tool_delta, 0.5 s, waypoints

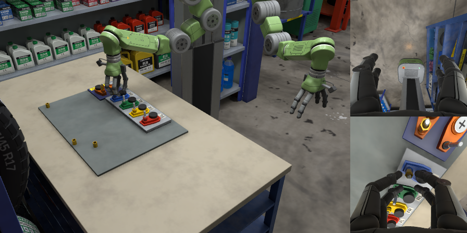R -269 749 1336, -1 100 0, 41 0 91, 25, tips 19 -21 146, 18 21 147, -18 20 147, -18 -20 146. L 533 749 1176, 0 100 0, -86 0 -51, 126, tips 18 74 147, 18 -74 147, -18 -74 147, -18 74 147. Base. Camera 826, -1 55 83, 100 1 0

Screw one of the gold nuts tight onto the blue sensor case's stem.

R502509501500500438485t500507500i500492500m500493500r500507500 L500500500500500500500 B500500500
